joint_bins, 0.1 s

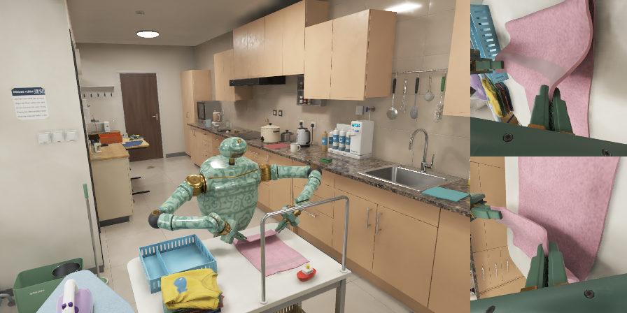R joints 74 59 -68 118 -89 59 11, 468 -107 64, 3 79 -62, 32 -59 -74, 3. L joints 113 55 -115 115 142 -37 18, 479 96 66, 1 -79 -62, 34 58 -74, 3. Torso joints 198. Base. Camera 1718 -757 824, -87 43 -22, 45 89 -3

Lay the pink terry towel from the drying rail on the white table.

129 123 127 120 128 131 130 0 123 125 131 120 135 124 129 2 128 128 128 128
